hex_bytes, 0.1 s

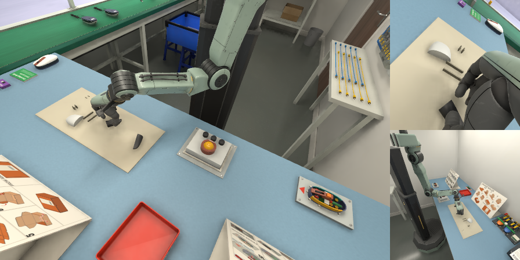R -293 589 511, -2 100 -1, -83 -1 56, 15, tips 22 32 129, 23 80 131, 8 52 89, -14 48 80. Base. Camera 621, 9 76 64, 99 -11 0

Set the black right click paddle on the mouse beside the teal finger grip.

80A8108058007FA9C1DF1800800800800800800800800800800800800800800800
